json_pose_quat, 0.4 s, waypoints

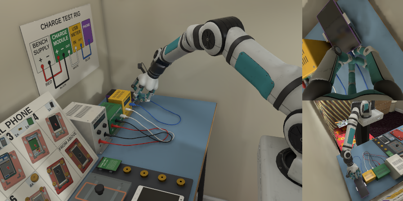R 713 -491 41, 52 1 -85, -85 0 -52, 2, tips 0 0 126, 17 -5 147, 9 10 132, -10 9 132, -17 -5 147. Base. Camera 272 520 647, 30 -81 -50, -94 -33 -4
{"arm": {"position": [0.713, -0.491, 0.041], "rotation": [0.194, -0.682, 0.679, -0.190], "gripper": 0.002, "thumb": [0.000, 0.000, 0.126], "index": [0.017, -0.005, 0.147], "middle": [0.009, 0.010, 0.132], "ring": [-0.010, 0.009, 0.132], "little": [-0.017, -0.005, 0.147]}, "base": [0.000, 0.000, 0.000]}

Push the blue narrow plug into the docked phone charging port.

{"arm": {"position": [0.715, -0.491, 0.041], "rotation": [0.197, -0.680, 0.680, -0.193], "gripper": 0.000, "thumb": [0.000, 0.000, 0.125], "index": [0.019, -0.007, 0.147], "middle": [0.004, 0.006, 0.128], "ring": [-0.006, 0.005, 0.129], "little": [-0.018, -0.006, 0.147]}}
